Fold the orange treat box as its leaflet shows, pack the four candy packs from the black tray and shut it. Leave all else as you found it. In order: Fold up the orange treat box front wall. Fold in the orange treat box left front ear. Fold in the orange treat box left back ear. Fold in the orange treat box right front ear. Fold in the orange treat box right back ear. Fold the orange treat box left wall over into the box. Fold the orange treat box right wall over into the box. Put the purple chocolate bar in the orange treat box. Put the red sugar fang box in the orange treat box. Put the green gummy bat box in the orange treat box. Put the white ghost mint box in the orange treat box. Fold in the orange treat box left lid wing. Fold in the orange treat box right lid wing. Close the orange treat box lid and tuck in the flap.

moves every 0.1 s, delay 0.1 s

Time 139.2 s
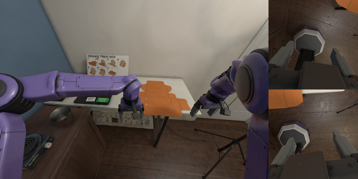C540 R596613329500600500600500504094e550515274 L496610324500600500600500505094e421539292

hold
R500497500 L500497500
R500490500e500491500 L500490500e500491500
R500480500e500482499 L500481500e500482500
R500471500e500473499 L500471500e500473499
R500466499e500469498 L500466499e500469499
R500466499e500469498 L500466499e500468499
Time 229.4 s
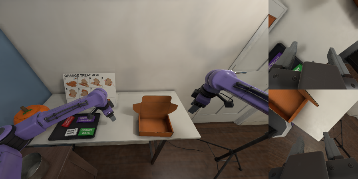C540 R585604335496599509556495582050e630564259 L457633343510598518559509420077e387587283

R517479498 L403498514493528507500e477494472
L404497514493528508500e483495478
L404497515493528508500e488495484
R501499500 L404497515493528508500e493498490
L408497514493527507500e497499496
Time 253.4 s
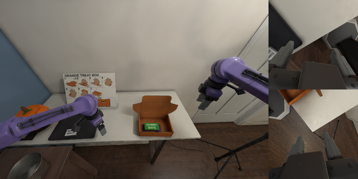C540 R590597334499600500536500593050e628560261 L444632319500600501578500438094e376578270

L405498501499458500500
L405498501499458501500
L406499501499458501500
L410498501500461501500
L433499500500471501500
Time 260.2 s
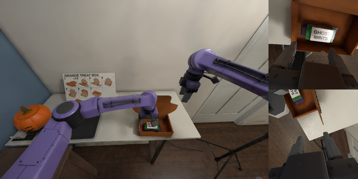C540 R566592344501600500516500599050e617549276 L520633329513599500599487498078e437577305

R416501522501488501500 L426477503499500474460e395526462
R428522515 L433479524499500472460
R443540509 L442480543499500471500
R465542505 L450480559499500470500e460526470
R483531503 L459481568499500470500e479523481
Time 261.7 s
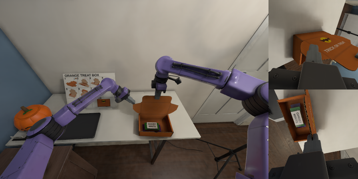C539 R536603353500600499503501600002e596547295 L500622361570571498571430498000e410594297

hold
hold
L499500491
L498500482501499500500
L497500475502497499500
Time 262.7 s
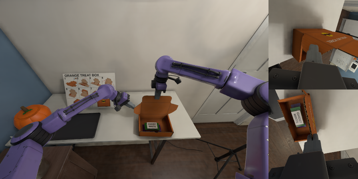C539 R535603353500600498502502600002e595547295 L500622351570571507571430498000e400595292

L528500477513487500500e495501496
L534500483514486499500
L535500491514486499500
L533500497514487498500
L530499503511490499500
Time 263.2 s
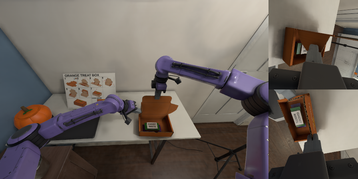C539 R536603353500600499502501600002e595547295 L511623343566567533571430499000e398596290

L526499507508493499500
L523499511
L520499514
L517500515
L513500515
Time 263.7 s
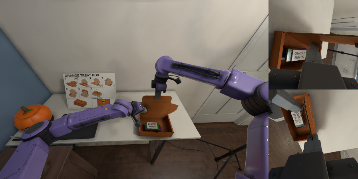C539 R536603353500600499502501600002e595547295 L519622346564563544571430499000e405597294

L508500511
hold
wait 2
L500501502
Le500504499
hold
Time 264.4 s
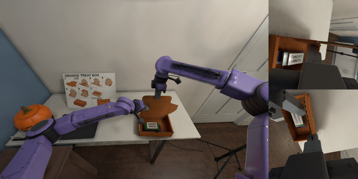C539 R536603353500600499502501600002e596547295 L522622349564563544571429498000e409596296

hold
hold
L495480490
L490461479501502501500e485481498
L486447475505514506500e482471498
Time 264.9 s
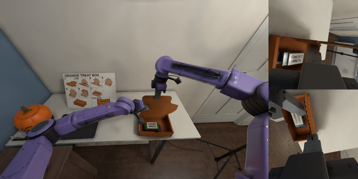C539 R535603353500600499502501600002e595547295 L522622348564563544571429498000e408597296

L486447478510528512500e485470499
L486451485515541518500e493469502
R501504500499500500540 L487455490518549521500e503470506
R501504500499500500540 L487456493519554522500e511472509
R503498501500500500531 L489457495520555523540e519471512
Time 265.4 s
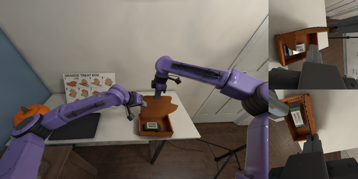C539 R536603353500600499502501600020e595547295 L516603341566568531575443466000e404586296

R516478501 L498460499520556522540e535470518
R532459501499503501500e514492486 L512466506519555522535e553468521
R548458503494515506500 L533477516518551521500e576469523
R559471506488528512500 L551488526517546519500e593469519
R568488510484540517500 L561498531516542518500e606473510
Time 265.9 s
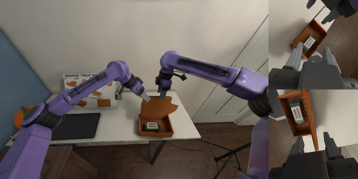C539 R543595353499600498505502600051e599545292 L517589342557582505542477412051e418575302

R572500513482546520500 L563506531515538517500e613477498
R574507514480550521500 L553526523511529513500e592491492
R572511514479552522460 L540546514e561509492
R560521512479554522460 L524549506
R542532510479554522470 L512537504
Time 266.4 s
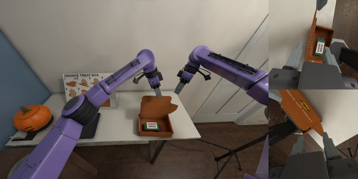C540 R568594358468594484554531578030e608550286 L537593352539592496499496400051e453568303

R521543507478554522500 L504520502
R504551504478554522500 L501509501501500500460
R488558499482546519500 L501504500501500500460
R474564495487534514500 L500502500500500500460
R473553494493521509500 L500502500500500500479
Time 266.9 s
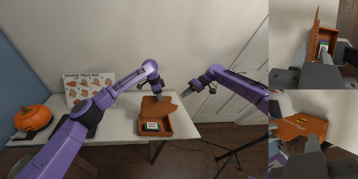C540 R578609360435576494574565516000e618560280 L541603353538592497497498400021e456572303

L499503500
hold
R496505499500501500500
hold
L499503501
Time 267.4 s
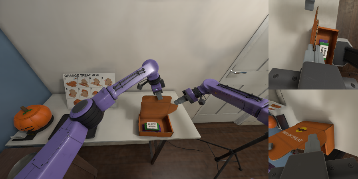C539 R571622359429570502570571498000e622565277 L541603353538592497497498400005e457572303

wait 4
R499500501
hold
hold
R500500492
R501500483501501500500
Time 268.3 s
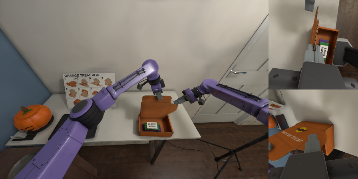C539 R571622359429571502571571498000e622565277 L541603353538592497497498400005e457572303

R501499475502503500500
R500499472504504500500
R497499471506506500500
R492500470508508500500
R484500471510510500500
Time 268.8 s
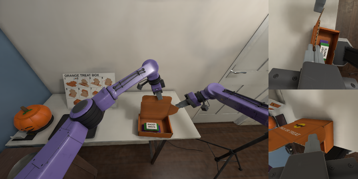C539 R571622351430571507571571498000e627567267 L541603353538592497497498400005e457572303

R477500473512512500500
R470500479514513500500
R466499486514514500500
R465499494515514500500
R467499500514513500500
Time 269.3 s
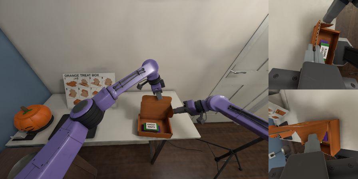C539 R562622342434568531571570498000e633577250 L541603353538592496496498400005e457572303

R470499505511510501500 L499503502
R474499508507507501500
R477499511504503501500
R481500514
R485501516
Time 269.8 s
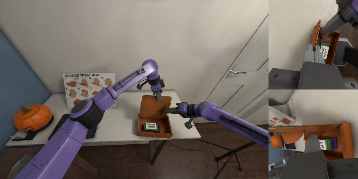C539 R552622344438563547571571498000e634578249 L540603353538592497497498400005e457572303

R488501516
hold
R496501507
R499500504
hold
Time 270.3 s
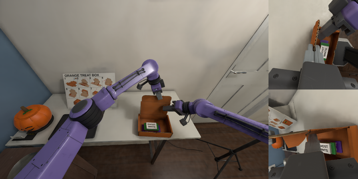C539 R549622348438563547571571499000e632573256 L541603353538592498497498400005e457572303

hold
R513482496
R527466491498499500500
R546461489492492501500
R558470491485484502500
R556495502479477504500
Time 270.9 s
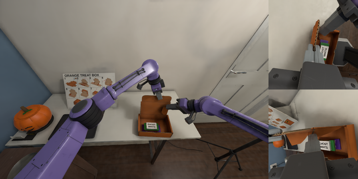C540 R553617346438563546571571498000e634576250 L541603353538592497497498400005e457572303

R546517515478475505500e486471550
R526539526480476506500e476469570
R508552533482480505500e465479583
R492561535484482504500e455495587
R482565534485483503500
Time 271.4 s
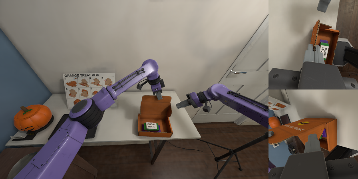C539 R571621351426567508567574499000e628568266 L540603353538592497497498400005e456572303

R468564526487485503500
R456560517490488503500
R450551506492491502500
R450540499494493501500
R459528495496495500500
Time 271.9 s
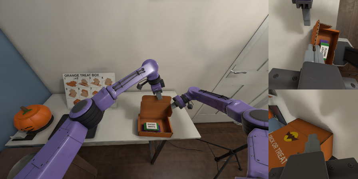C540 R559643360425563482564576499000e609575293 L541603353538592497497498400005e457572303

R467518493
R475510491499499500500
R479506490
R486503492
hold
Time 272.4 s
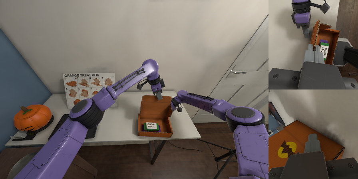C539 R546651357425562476564577499000e603578298 L541603353538592497497498400005e457572303

hold
R499500500
hold
hold
L500503496511500499500
L500503492522500499500e464509508
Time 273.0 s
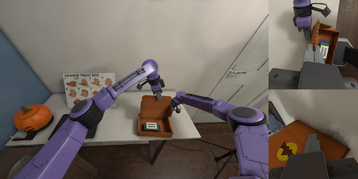C539 R544651356425562476564577499000e604577298 L541603353538592497497498400005e457572303

L500504487533500499500e451510508
L500506485538500499500e452511505
L500508484542501499500e457509503
Re500498500 L500510484545501499500e465508501
Re501502499 L500512484546501499500e473508501
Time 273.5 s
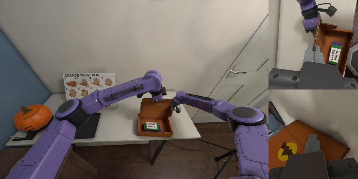C539 R544651356425562476564577499000e603577298 L540603349539584537498541409005e442575305

Re502503499 L501514484546501498500e481512500
Re502503499 L501515485545501498500e488516499
L501516487543501498500e496520499
L501515488537501498500
L501513489530502499500
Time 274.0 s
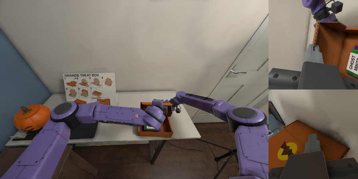C539 R544652356425562476564577499000e604578297 L540607344540548579499586449002e434579305

L500512488
L500512487506501500510
L500514485495501500508
L500517483487501500512
L500519480483501500500
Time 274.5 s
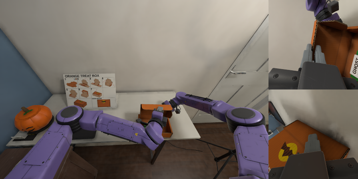C539 R544653356425562476564577499000e603579298 L540612339540531586499594467010e435585305

L500522478481501501506e499508500
L500527475479501501500e500512499
L500530473479501501505
L500533473479500500500
L500535474480500500504
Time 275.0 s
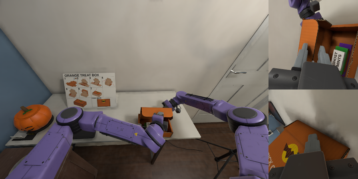C539 R544651356425562476564577499000e604578297 L540619330541551576498583445028e435587305

L500536477483500501500e500514498
L500536479486500501500e501517497
L500536483490501500500
L500534487
L500532491497500500503
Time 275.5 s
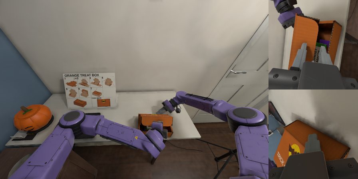C539 R544651356425562477564577499000e604578298 L540631321541564566498572431033e436592304

L500529494
L500526495
L500524495e501512497
L500522495e501512497
L500521494e501511497
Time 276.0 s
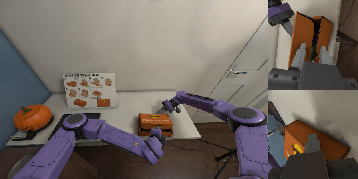C539 R544651356425562477564577499000e604578297 L540640318541564565498572430035e436596303

L500518493499500500500e501510497
L500516493
L500511495
L500507498
hold
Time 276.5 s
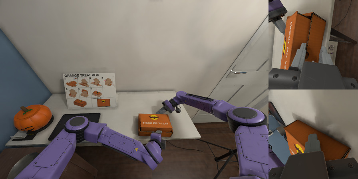C540 R544651356425562477564577499000e604578297 L540646315541565564498571430035e437600302

hold
hold
L502487494495500500465
L504473489491500500500
L506458489485500501500e503483505
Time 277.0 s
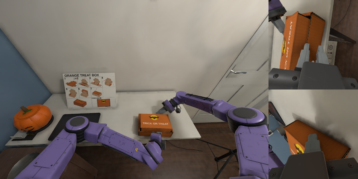C540 R544651356425562477564577499000e604578297 L539647315540565564498570429021e437600302

L507452497482500501500e502479506
L504457512480500501500e497481505
L501466529481500500500e492484504
L497482542483500500500e490494501
L495495546486500500500
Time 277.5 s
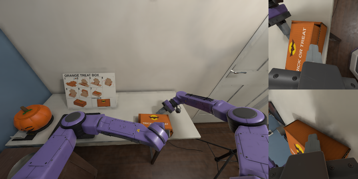C539 R544651356425562476564577499000e604578297 L541631316540578548498554416000e437593303

L495509532490501500500
L496519514
L498523500
L499524494e498515496
L499521493
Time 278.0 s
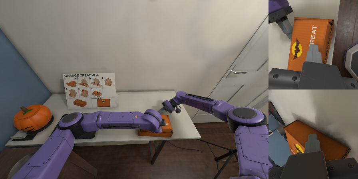C540 R544652356425562476564577499000e604578297 L540635326540584537497542409000e434594303

L500520494
L500518496
L500515497
L500512498
L500509498
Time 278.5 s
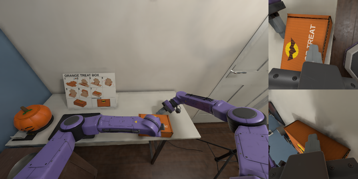C540 R544652356425562476564577499000e604578297 L540642324540584538497542409000e434599302

L499506499
hold
hold
hold
hold
R519487507 L493480498e495492502
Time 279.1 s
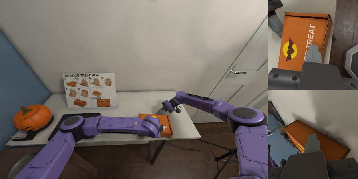C540 R544652356425562476564577499000e604578297 L540643324540584538497542409000e434599302

R538474513 L486459496500499500540e488483504
R555458511 L472445495500499500540e475474504
R560450501500500500540 L460444495500500500540e463473501
R561447488500500500540 L447452495500500500540e451474496
R560447478500500500540 L438459495500500500540e442479489
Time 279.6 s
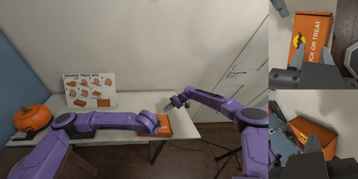C540 R559640359425562477564577499016e607575295 L531629323540584538498542409055e428594302

R560449469499500500540 L432465496500500500524e436483482
R557453465499499500540 L433469496e437485477
R542466471499499500524 L450479497e455488481
L470488497500500501500e474492488
Le490496495
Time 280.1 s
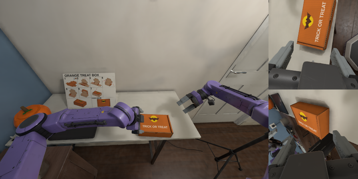C539 R580622349425562477564577498094e620568281 L509617322541583538498542409094e406587297

hold
hold
hold
hold
hold
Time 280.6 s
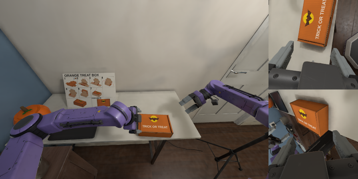C540 R581621347425562476564577498094e621567279 L507616321540584538497542409094e403586295

R501500499 L500499500
R501500499
hold
hold
hold
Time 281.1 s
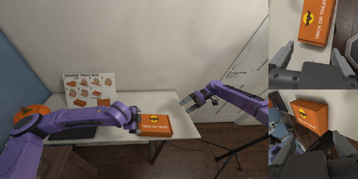C540 R581621347425562476564577498094e621567278 L507616321540584538497542409094e403586295

L499500500
hold
hold
hold
hold
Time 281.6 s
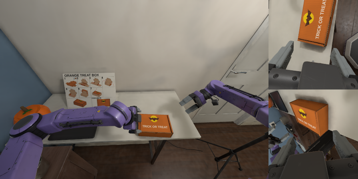C540 R581621347425562476564577498094e621567278 L507616321540584538497542409094e403586295

hold
hold
hold
hold
hold
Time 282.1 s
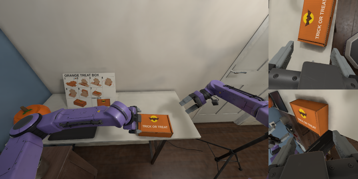C540 R581621347425562476564577498094e621567279 L507616321540584538497542409094e403586295

done
